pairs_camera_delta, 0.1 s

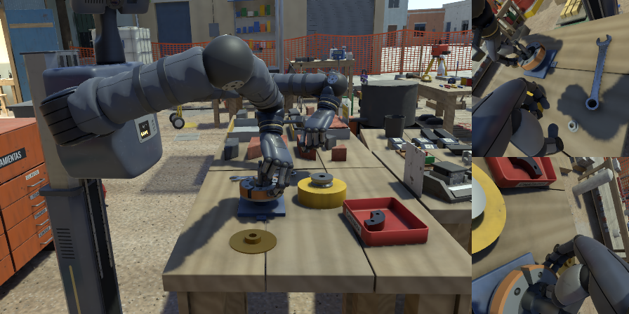R 85 80 933, -30 92 26, 42 37 -83, 19, tips 14 28 124, 24 62 125, 6 62 125, -10 43 56, -22 42 51. L 233 -13 1151, 5 96 29, 70 -24 68, 15, tips 17 -26 106, 17 -68 107, 6 -44 74, -10 -41 66, -21 -38 59. Base. Camera 415, -5 -96 -29

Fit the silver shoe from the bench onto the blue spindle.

R: position x=+0 y=+1 z=-1 grip=-1 thumb thumb_x=+0 thumb_y=-1 thumb_z=+0 index index_x=+0 index_y=+1 index_z=+0 middle middle_x=+0 middle_y=+1 middle_z=+0 ring ring_x=+0 ring_y=+0 ring_z=+0 little little_x=+0 little_y=+0 little_z=+0 | L: position x=+0 y=+0 z=+0 grip=+1 thumb thumb_x=+0 thumb_y=-1 thumb_z=+1 index index_x=+0 index_y=+0 index_z=+0 middle middle_x=+0 middle_y=+0 middle_z=+0 ring ring_x=+0 ring_y=+0 ring_z=+0 little little_x=+1 little_y=+0 little_z=-1 | base forward=+0 left=+0 turn_left=+0.0
